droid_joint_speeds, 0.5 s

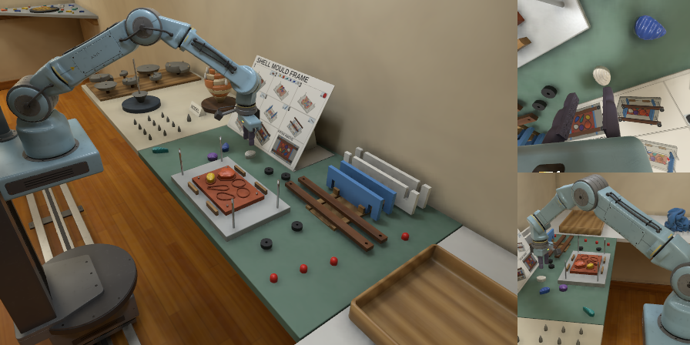R joints 24 57 -10 71 -6 63 -42, 620 -310 81, 0 1 -100, 19 98 1, 38. Torso joints 511. Base. Camera 13 -1243 657, 48 68 -55, 82 -58 0

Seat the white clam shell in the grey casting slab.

[-0.04, 0.05, -0.01, -0.10, -0.02, 0.07, 0.05, 0.47, 0.000, 0.000, 0.000, 0.000]
